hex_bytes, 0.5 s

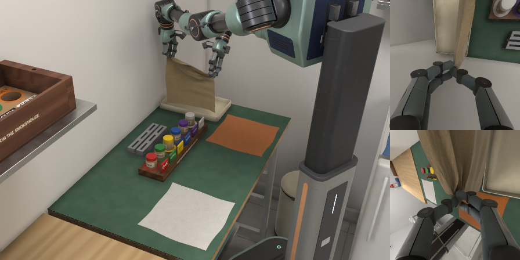R 87 877 1832, -29 74 -60, 31 67 67, 0, tips 0 -1 144, 12 10 146, -12 12 144. L -96 830 1907, 5 97 22, -40 22 -89, 0, tips 0 -1 143, 12 -10 145, -12 -11 145. Base. Camera 1106, 1 54 84, 100 -2 0

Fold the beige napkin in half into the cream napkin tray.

80F91C8867488197E3FFF8008008008008008008008008008237D18948A97F47FAFFF800800800800800800800800800800800800
